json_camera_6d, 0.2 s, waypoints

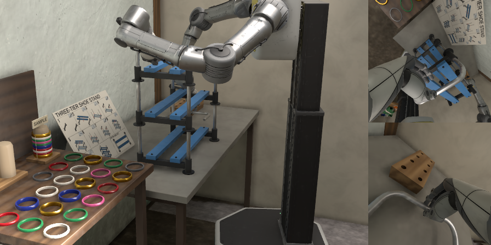R 46 -65 2630, 5 95 29, 41 -29 86, 9, tips 16 36 135, 27 61 135, 7 62 134, -11 46 61. L -106 -282 1804, 36 -17 92, 1 -98 -19, 29, tips 15 -28 134, 26 -73 135, 7 -73 135, -11 -43 72. Base. Camera 809, 0 -95 -31
{"right": {"position": [0.046, -0.065, 2.630], "rotation": [-0.910, -0.076, 0.408, 0.412, -0.289, 0.864], "gripper": 0.009, "thumb": [0.016, 0.036, 0.135], "index": [0.027, 0.061, 0.135], "middle": [0.007, 0.062, 0.134], "ring": [-0.011, 0.046, 0.061]}, "left": {"position": [-0.106, -0.282, 1.804], "rotation": [-0.933, -0.073, 0.352, 0.006, -0.982, -0.189], "gripper": 0.029, "thumb": [0.015, -0.028, 0.134], "index": [0.026, -0.073, 0.135], "middle": [0.007, -0.073, 0.135], "ring": [-0.011, -0.043, 0.072]}, "base": [0.000, 0.000, 0.000]}

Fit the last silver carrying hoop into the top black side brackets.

{"right": {"position": [0.075, -0.092, 2.604], "rotation": [-0.850, 0.005, 0.526, 0.504, -0.283, 0.816], "gripper": 0.000, "thumb": [0.019, 0.068, 0.122], "index": [0.023, 0.045, 0.128], "middle": [0.006, 0.050, 0.129], "ring": [-0.012, 0.046, 0.060]}, "left": {"position": [-0.106, -0.282, 1.804], "rotation": [-0.933, -0.073, 0.351, 0.006, -0.982, -0.188], "gripper": 0.029, "thumb": [0.015, -0.028, 0.134], "index": [0.026, -0.072, 0.135], "middle": [0.007, -0.073, 0.135], "ring": [-0.011, -0.043, 0.072]}, "base": [0.000, 0.000, 0.000]}
